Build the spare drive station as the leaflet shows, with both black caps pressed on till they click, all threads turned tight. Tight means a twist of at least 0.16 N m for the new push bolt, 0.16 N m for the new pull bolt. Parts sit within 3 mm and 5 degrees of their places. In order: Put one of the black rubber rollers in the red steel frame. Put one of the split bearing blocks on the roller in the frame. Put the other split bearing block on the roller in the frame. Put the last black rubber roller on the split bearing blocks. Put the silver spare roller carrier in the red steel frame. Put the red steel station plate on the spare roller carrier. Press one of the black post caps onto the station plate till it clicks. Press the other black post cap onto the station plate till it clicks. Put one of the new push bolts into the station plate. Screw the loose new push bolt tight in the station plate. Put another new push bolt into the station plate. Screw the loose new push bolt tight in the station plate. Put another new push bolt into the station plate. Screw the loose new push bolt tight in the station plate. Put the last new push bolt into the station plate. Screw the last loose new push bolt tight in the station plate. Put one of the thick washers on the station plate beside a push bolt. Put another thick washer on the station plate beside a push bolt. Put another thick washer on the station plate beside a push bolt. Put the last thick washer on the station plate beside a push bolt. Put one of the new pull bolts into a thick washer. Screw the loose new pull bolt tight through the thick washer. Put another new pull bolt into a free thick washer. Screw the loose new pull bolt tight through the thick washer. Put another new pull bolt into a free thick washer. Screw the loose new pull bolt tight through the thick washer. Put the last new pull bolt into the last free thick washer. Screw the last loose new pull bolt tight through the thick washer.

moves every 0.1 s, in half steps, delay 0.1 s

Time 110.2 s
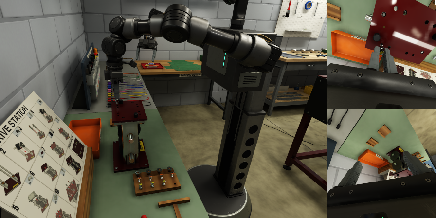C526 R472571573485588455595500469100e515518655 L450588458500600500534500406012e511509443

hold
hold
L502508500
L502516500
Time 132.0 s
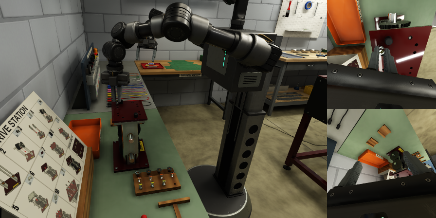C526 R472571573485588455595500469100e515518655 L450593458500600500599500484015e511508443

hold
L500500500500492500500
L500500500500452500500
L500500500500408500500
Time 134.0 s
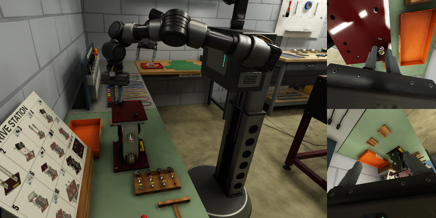C526 R472571573485588455595500469100e515518655 L450593458500600500400500503021e510513443

L502500500500370500500
L500498500500378500500e500502500
L500500500500418500500
L500500498500462500485
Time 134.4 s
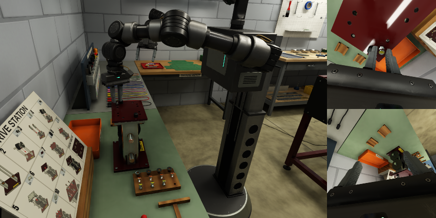C526 R472571573485588455595500469100e515518655 L450593458500600500424500435021e510513442

hold
hold
hold
hold
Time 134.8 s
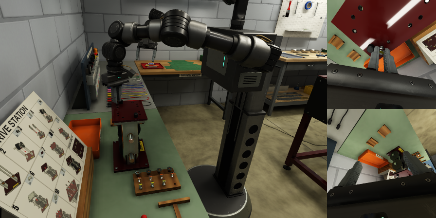C526 R472571573485588455595500469100e515518655 L450593458500600500436500424012e510513442

hold
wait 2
L500500500500548500500
L500500500500598500500
L500500500500632500500
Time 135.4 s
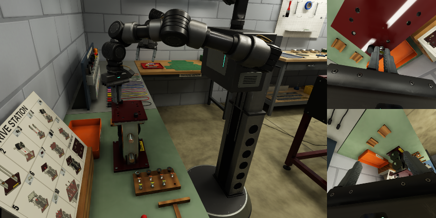C526 R472571573485588455595500469100e515518655 L450593458500600500423500436012e510513442

L500500500500634500500
L500500500500634500500e502490504
L500500500500634500500e500498502
L500500500500634500500e498504502
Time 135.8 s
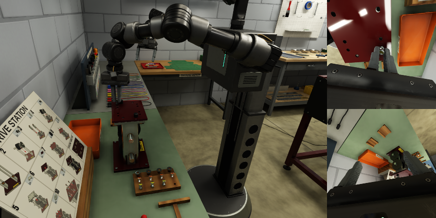C526 R472571573485588455595500469100e515518655 L450593458500600500402500519012e511509443

L500500500500636500500e500500502
L500500500500636500500e500502500
L500500500500634500500e500500500
L500500500500636500500e500500498
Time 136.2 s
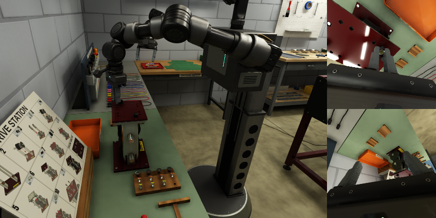C526 R472571573485588455595500469100e515518655 L450593458500600500452501588012e511509443

L500500500500636500500e502496498
L500500500502636500500e500500498
L500500500502634500500e500500500
L500500500500634500500e500502498
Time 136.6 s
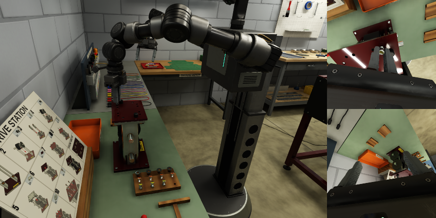C526 R472571573485588455595500469100e515518655 L450593458500600500528500596012e511509443

L500500500500634500500e500500500
L500500500500634500500e498502500
L500500502502634500500
L500500502502636500500
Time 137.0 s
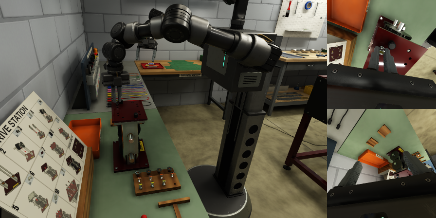C526 R472571573485588455595500469100e515518655 L450593458500600499596500529012e511509443

L500500502500628500500
L500500500500586500500e504488506
L500500500500542500500
hold
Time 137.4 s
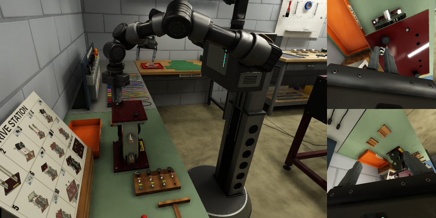C526 R472571573485588455595500469100e515518655 L450593458500600500592500461013e512505444

L500500498500502500500
hold
L500500498500492500510
L500500498500478500508
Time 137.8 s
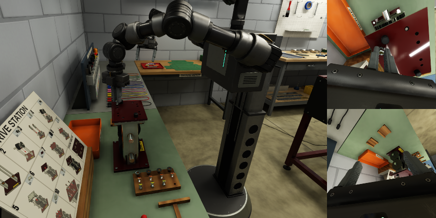C526 R472571573485588455595500469100e515518655 L450593458500600500591500459013e512506444

L500500498500472500500
L500500500
hold
hold
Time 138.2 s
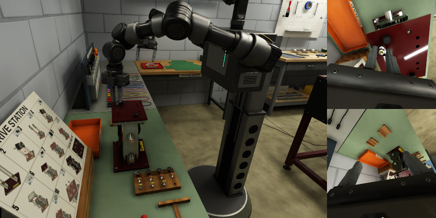C526 R472571573485588455595500469100e515518655 L450593458500600500596500472021e512506443

hold
hold
hold
L502474498500498500500
L508450494500492500500
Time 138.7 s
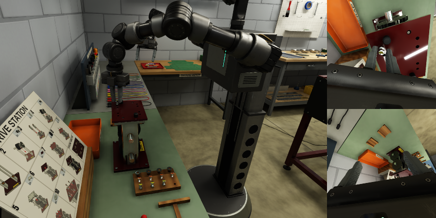C526 R472571573485588455595500469100e515518655 L450593458500600500596500472021e512506444

L529436481500476500500
L555446466500456500507
L584470445500436500500
L602496432500422500500
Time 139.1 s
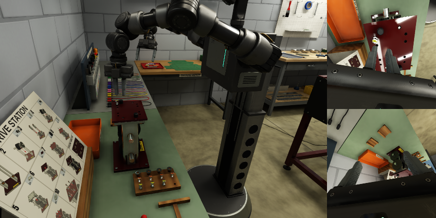C526 R472571574485588455595500469100e515518655 L457582454500600500600500491021e516499438

L611520422500412500500
L607534422500408500500
L599548421500402498500
L591558417500398498500
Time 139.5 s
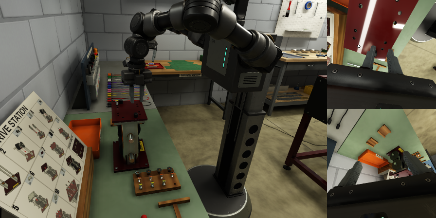C526 R472571573485588455595500469100e515518655 L474585441499600500592501540028e526498411

L579566413502396498500
L571574410502396500500
L561580408500398500500e553558422
L555586410500398498500
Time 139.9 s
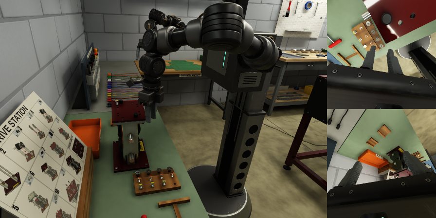C526 R472571573485588455595500469100e515518655 L492599423499600500539500592028e537508390

L547590414500402498500
L543598415500404500500
L539604421500408500500
L534608429500414500500
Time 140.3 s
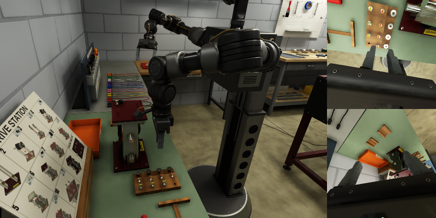C526 R472571573485588455595500469100e515518655 L501617406500600500475500597028e547521378

L524610447500426500500e521568479
L517608465498438500500e504564490
L509588484498462500500e494554502
L502566496e492542506
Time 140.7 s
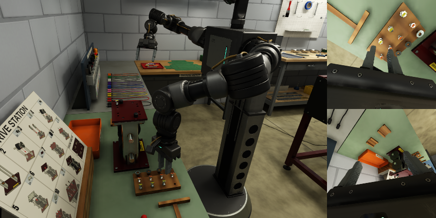C526 R472571573485588455595500469100e515518655 L505638397500600500434500575028e551534373

L498534500e496522504
Le498510502
L500500500
hold
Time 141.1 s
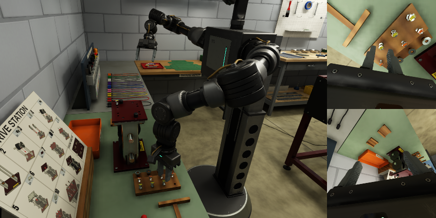C526 R472571573485588455595500469100e515518655 L505644396500600500432500573028e550540374

hold
L500516500
L500530500
L502534500
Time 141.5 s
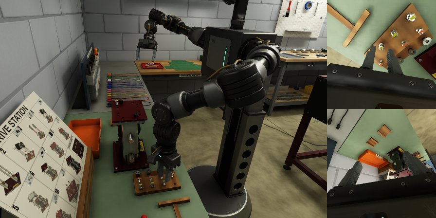C526 R472571573485588455595500469100e515518655 L505645396500600500432500573028e550540374

L500526500500500502500
hold
hold
L500500500
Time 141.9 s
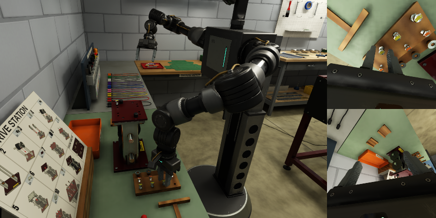C526 R472571573485588455595500469100e515518655 L505650396500600500432500573028e549544374

L500500500500500500472
hold
hold
hold
hold
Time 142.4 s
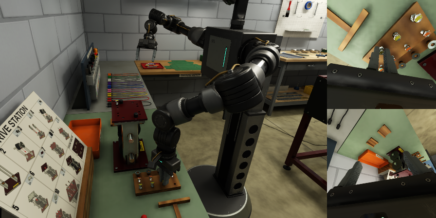C526 R472571573485588455595500469100e515518655 L505650396500600500432500573012e549544374

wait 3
L500480500
L500456500500496500500
L500420502500484500500e512450488
L504396506500468498500e516436487
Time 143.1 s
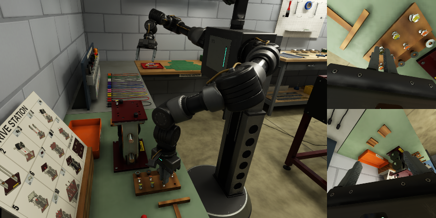C526 R472571573485588455595500469100e515518655 L505648396500600500432500573012e550542374

L506380514500442498500e520432487
L511380526500420498500e520440489
L517398543500410500500e512454496
L520416555500410500500e502448504
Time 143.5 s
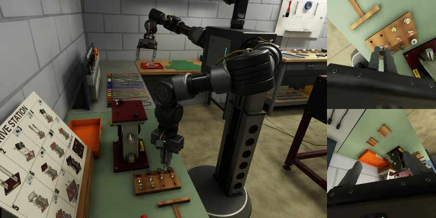C526 R472571573485588455595500469100e515518655 L506629398500600500415500553012e554530372

L514430563502410498500e485446518
L502434566502410498500e473434529
L484434567502406498500e461434541
L468430567500402500500e454428550
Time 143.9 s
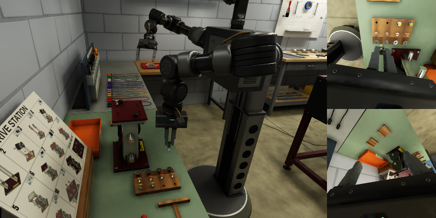C526 R472571573485588455595500469100e515518655 L509611410500600500401500489012e553520374

L450426562500398500500e450436556
L440426560500396500500e450442560
L430424558502394500500e452438568
L422422557502394500500e451440574
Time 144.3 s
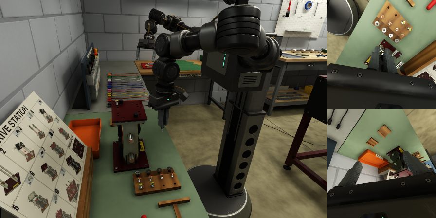C526 R472571573485588455595500469100e515518655 L502599420500600499423499437012e544508384

L416424557502396500500e451440586
L416434557500404500500e449458586
L426464549500420500500e453482572
L447498536500440500500e458510549
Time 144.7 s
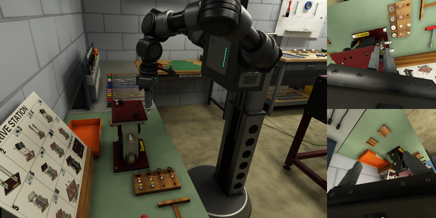C526 R472571573485588455595500469100e515518655 L485584433500600500488500401012e534497399

L471532517500466500500e471526521
L488544504500484502500e482528503
L500536498
hold
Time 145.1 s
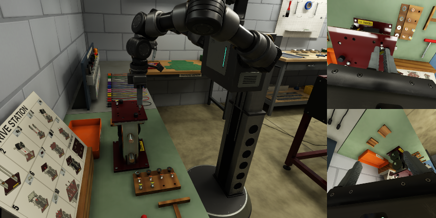C526 R472571573485588455595500469100e515518655 L478587438500600500516500401012e528500406

hold
hold
hold
L498508498
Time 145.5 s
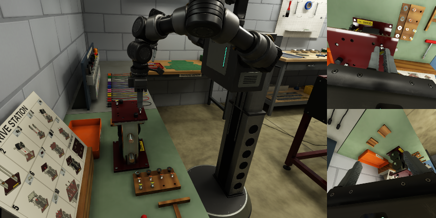C526 R472571573485588455595500469100e515518655 L478588438500600500517500401012e528501405

L498516498
L500518500500500498500
L500516502
hold
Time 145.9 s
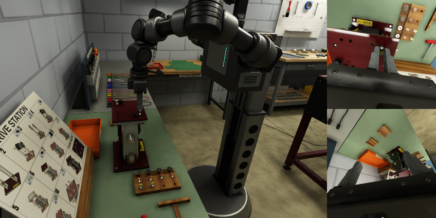C526 R472571573485588455595500469100e515518655 L478591437500600500517500401012e527502405

hold
hold
L500500500500550500500
L500500500500598500500
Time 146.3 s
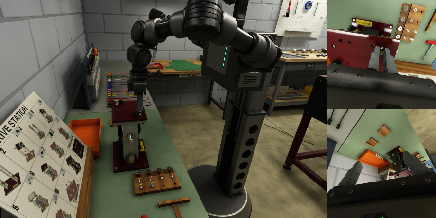C526 R472571573485588455595500469100e515518655 L478592437501600500517500401012e526503406

L500500500502630500500e506476510
L500500500502634500500
L500500500500634500500
L500500500500636502500e502490506
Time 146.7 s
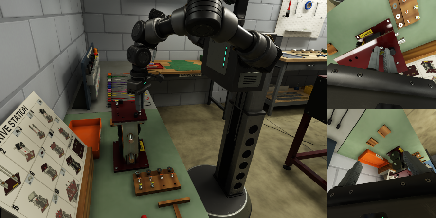C526 R472571573485588455595500469100e515518655 L478592437501600500447501415012e527500407

L498500500500634500500
L498500500500634500500e500502498
L498500500500634500500
L498500500502636500500e500504494
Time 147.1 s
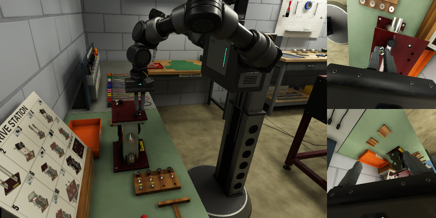C526 R472571573485588455595500469100e515518655 L478592437501600500401501487012e527498409

L498500500502634500500
L500500500502636502500e500504496
L500500500500634502500
L498500500500634500500e500506496
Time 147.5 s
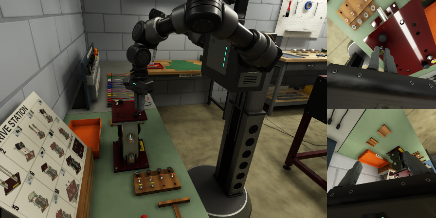C526 R472571573485588455595500469100e515518655 L478592437501600500420501560012e527498409

L498500500500636500500
L498500500502636500500e500506494
L498500500502634500500
L500500500502634500500e502502496
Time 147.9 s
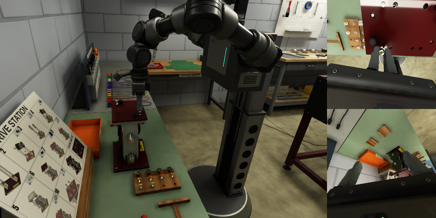C526 R472571573485588455595500469100e515518655 L478592437501600500496500600012e527498409

L500500500502634502500
L500500500502634500500e500504496
L500500500500634500500
L500500500500636500500e498504498
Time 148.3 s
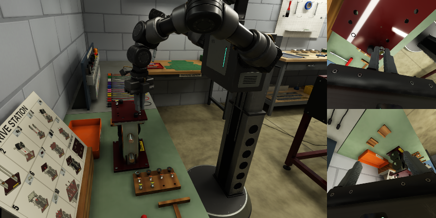C526 R472571573485588455595500469100e515518655 L478592437500600500575500567012e527498408

L498500500500636500500
L498500500500628500510
L500500500500586500500
L500500500502540500500
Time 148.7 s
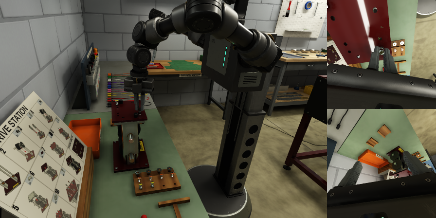C526 R472571573485588455595500469100e515518655 L478592437500600500597500475012e527497409

hold
L500500500500492500500
L500498500500450500500
L500496500500404500500
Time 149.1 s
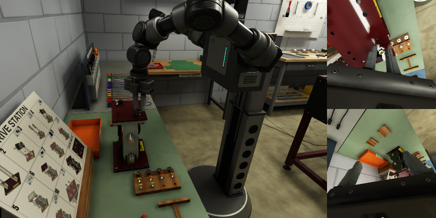C526 R472571573485588455595500469100e515518655 L478592437500600500591500459022e527496409

L500498500500374500500
L500500500498366500500
L500500498498366500500
L500498498500364500500
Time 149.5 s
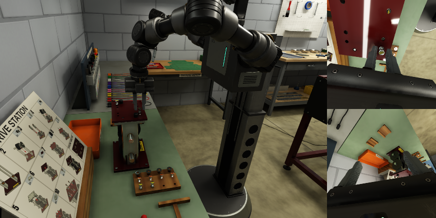C526 R472571573485588455595500469100e515518655 L478592438500600500598500518022e527500407

L502500500500364500500
L502500500500366500500e500506498
L500500500500366500500
L500498500500366500500e502490504
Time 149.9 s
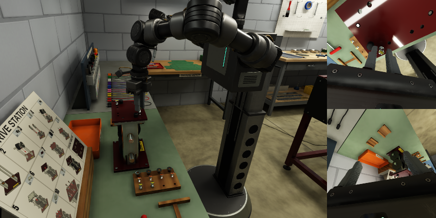C526 R472571573485588455595500469100e515518655 L478592438500600500548500588022e526504405

L502500502500366500500
L500500500498366500500e500492504
L500502500500366500500e498500502
L500500500500366500500e500498502
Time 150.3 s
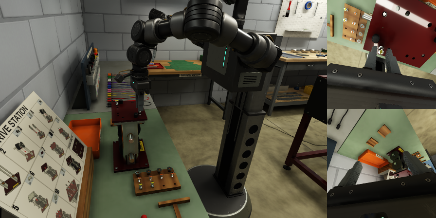C526 R472571573485588455595500469100e515518655 L478592438500600500453500588022e527504405

L500500500500364500500e500500500
L502500500500364500500
L500498498500364500500e500496502
L500500500500366500500
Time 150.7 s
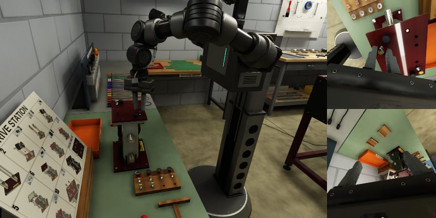C526 R472571573485588455595500469100e515518655 L478592438500600500402500519022e527504405

L500498500500366500500e500492506
L502500500500366498500e500498502
L500500500500366500500e500496502
L500500500500366500500e500502500
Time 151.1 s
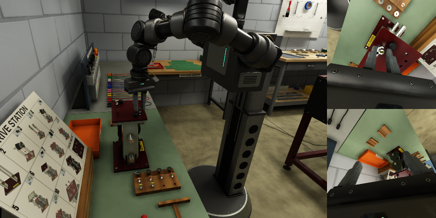C526 R472571573485588455595500469100e515518655 L478592438500600500416500445022e527503405

L500500500500364500500
L500500498500372500500e498514494
L500500500500412500500
L500500500500460500486
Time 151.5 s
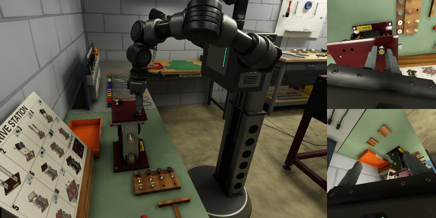C526 R472571573485588455595500469100e515518655 L478592438500600500499500400022e526505405

hold
hold
hold
hold
